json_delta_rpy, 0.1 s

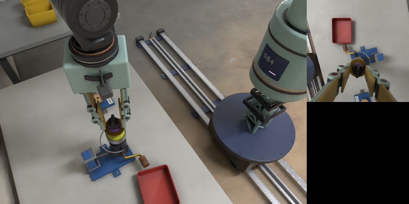R 849 64 1018, 0 0 -100, 94 -34 0, 43. Camera 924 438 1582, -28 -53 -80, -88 47 0

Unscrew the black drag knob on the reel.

{"arm": {"grip": 0.02}}
